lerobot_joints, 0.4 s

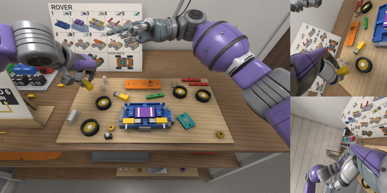R joints 97 20 -55 62 141 -72 36, 542 63 1093, -72 67 20, 58 73 -35, 52, tips 15 1 124, 15 92 125, 7 44 75, -10 41 66. L joints 142 56 -122 118 59 -54 34, 530 214 916, 10 32 -94, -83 54 9, 5, tips 15 -33 124, 16 -60 125, 6 -45 63, -10 -43 56. Torso joints 380. Base. Head 0 50. Camera 179 0 1254, 64 0 -77, 0 -100 0
{"right_j1.pos": 96.9, "right_j2.pos": 19.8, "right_j3.pos": -55.4, "right_j4.pos": 61.8, "right_j5.pos": 141.1, "right_j6.pos": -71.6, "right_j7.pos": 36.2, "right_grip.pos": 54, "right_thumb_x.pos": 14.9, "right_thumb_y.pos": 1.2, "right_thumb_z.pos": 124.2, "right_index_x.pos": 14.6, "right_index_y.pos": 92.4, "right_index_z.pos": 125.1, "right_middle_x.pos": 6.6, "right_middle_y.pos": 43.5, "right_middle_z.pos": 74.6, "right_ring_x.pos": -9.9, "right_ring_y.pos": 40.5, "right_ring_z.pos": 65.9, "left_j1.pos": 141.5, "left_j2.pos": 56.4, "left_j3.pos": -121.7, "left_j4.pos": 118.4, "left_j5.pos": 59.3, "left_j6.pos": -53.6, "left_j7.pos": 34.1, "left_grip.pos": 5, "left_thumb_x.pos": 15.3, "left_thumb_y.pos": -32.6, "left_thumb_z.pos": 124.0, "left_index_x.pos": 16.0, "left_index_y.pos": -60.1, "left_index_z.pos": 125.2, "left_middle_x.pos": 6.5, "left_middle_y.pos": -44.6, "left_middle_z.pos": 62.9, "left_ring_x.pos": -10.0, "left_ring_y.pos": -43.1, "left_ring_z.pos": 55.8, "t1.pos": 379.9, "forward.pos": 0.0, "left.pos": 0.0, "turn_left.pos": 0.0, "pan.pos": 0.1, "tilt.pos": 50.1}

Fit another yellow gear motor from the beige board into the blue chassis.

{"right_j1.pos": 96.9, "right_j2.pos": 19.8, "right_j3.pos": -55.4, "right_j4.pos": 61.8, "right_j5.pos": 141.0, "right_j6.pos": -71.6, "right_j7.pos": 36.1, "right_grip.pos": 53, "right_thumb_x.pos": 14.9, "right_thumb_y.pos": 1.3, "right_thumb_z.pos": 124.2, "right_index_x.pos": 14.7, "right_index_y.pos": 91.8, "right_index_z.pos": 125.0, "right_middle_x.pos": 6.6, "right_middle_y.pos": 43.9, "right_middle_z.pos": 74.1, "right_ring_x.pos": -9.9, "right_ring_y.pos": 40.6, "right_ring_z.pos": 65.4, "left_j1.pos": 145.1, "left_j2.pos": 57.8, "left_j3.pos": -121.5, "left_j4.pos": 123.2, "left_j5.pos": 57.9, "left_j6.pos": -52.6, "left_j7.pos": 20.2, "left_grip.pos": 0, "left_thumb_x.pos": 18.3, "left_thumb_y.pos": -60.2, "left_thumb_z.pos": 112.2, "left_index_x.pos": 20.7, "left_index_y.pos": -34.7, "left_index_z.pos": 113.5, "left_middle_x.pos": 6.5, "left_middle_y.pos": -44.8, "left_middle_z.pos": 62.9, "left_ring_x.pos": -10.0, "left_ring_y.pos": -42.5, "left_ring_z.pos": 55.6, "t1.pos": 380.2, "forward.pos": 0.0, "left.pos": 0.0, "turn_left.pos": 0.0, "pan.pos": 0.1, "tilt.pos": 50.0}
